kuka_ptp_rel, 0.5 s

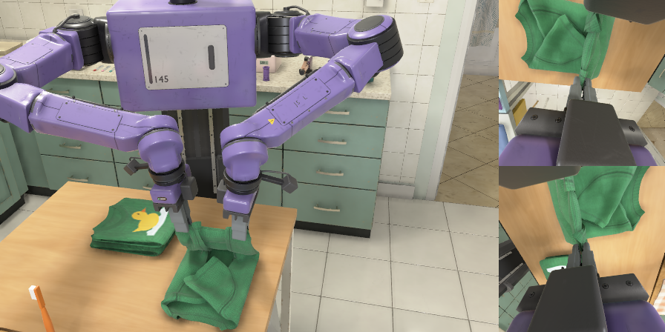R joints 87 27 78 105 -64 -86 30, 415 -12 929, -9 12 -99, 95 -30 -12, 7. L joints 101 33 62 101 -52 -80 -23, 453 106 930, -14 -5 -99, -95 30 12, 8. Torso joints 814. Base. Camera 1202 82 1504, -87 5 -49, 7 100 -2

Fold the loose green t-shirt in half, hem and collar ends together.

R: PTP_REL {A1 -2.01, A2 -0.69, A3 0.53, A4 -6.47, A5 1.47, A6 0.05, A7 -6.09}
R: GRIP(7.9)
L: PTP_REL {A1 -2.84, A2 -4.66, A3 0.38, A4 -9.06, A5 2.67, A6 -0.99, A7 -4.15}
L: GRIP(8.4)
